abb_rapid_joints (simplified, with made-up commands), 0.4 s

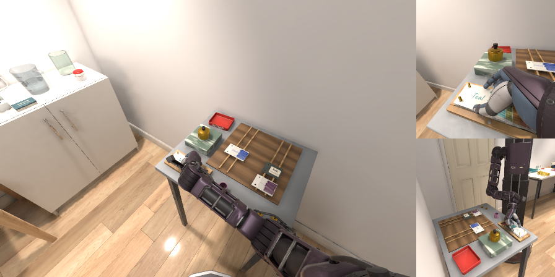R joints 23 9 -44 92 -18 -66 110, 563 11 814, 49 49 -72, 70 -71 -1, 27, tips 12 11 105, 13 64 105, 5 37 56, -8 35 49, -18 34 45. Torso joints 666. Base. Head -10 47. Camera 130 -15 1388, 68 -12 -73, -17 -99 0
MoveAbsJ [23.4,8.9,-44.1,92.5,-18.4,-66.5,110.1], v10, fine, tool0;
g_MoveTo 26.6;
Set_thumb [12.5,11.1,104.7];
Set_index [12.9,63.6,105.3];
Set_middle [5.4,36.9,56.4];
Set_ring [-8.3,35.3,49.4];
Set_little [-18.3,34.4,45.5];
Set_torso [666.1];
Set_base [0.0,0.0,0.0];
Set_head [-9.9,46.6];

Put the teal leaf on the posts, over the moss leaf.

MoveAbsJ [23.4,8.8,-44.0,92.1,-17.9,-66.4,109.9], v10, fine, tool0;
g_MoveTo 26.9;
Set_thumb [12.6,9.2,104.7];
Set_index [13.0,68.7,105.3];
Set_middle [5.4,36.9,60.4];
Set_ring [-8.3,35.3,51.5];
Set_little [-17.3,33.4,47.5];
Set_base [-0.1,-0.1,0.0];
